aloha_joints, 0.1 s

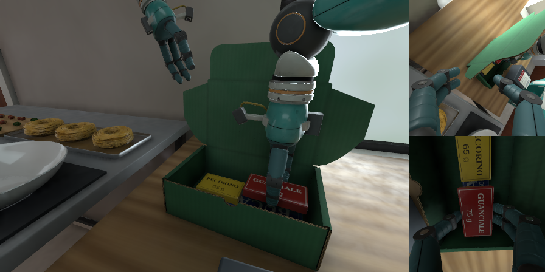R joints 103 26 -95 76 99 -71 74, 491 19 64, -1 0 -100, 100 -8 -1, 52, tips 0 -35 145, 12 35 146, -12 35 146. L joints 93 55 -62 49 -63 94 -119, 599 239 248, -6 -50 -87, -71 -59 38, 60, tips 0 39 146, 12 -38 147, -12 -38 146. Torso joints 470. Base. Head 21 21. Camera 194 34 260, 87 34 -36, 37 -93 0
[1.620, 0.964, -1.088, 0.862, -1.106, 1.639, -2.072, 0.47, 0.000, 0.039, 0.146, 0.012, -0.038, 0.147, -0.012, -0.038, 0.146, 1.797, 0.449, -1.655, 1.319, 1.734, -1.233, 1.285, 0.42, 0.000, -0.035, 0.145, 0.012, 0.035, 0.146, -0.012, 0.035, 0.146, 0.470, 0.000, 0.000, 0.000, 0.374, 0.367]

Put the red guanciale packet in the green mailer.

[1.620, 0.966, -1.087, 0.865, -1.106, 1.638, -2.070, 0.47, 0.000, 0.040, 0.145, 0.012, -0.038, 0.147, -0.012, -0.038, 0.146, 1.756, 0.430, -1.667, 1.301, 1.699, -1.200, 1.285, 0.30, 0.000, -0.022, 0.142, 0.012, 0.024, 0.145, -0.012, 0.024, 0.144, 0.470, 0.000, 0.000, 0.000, 0.372, 0.368]
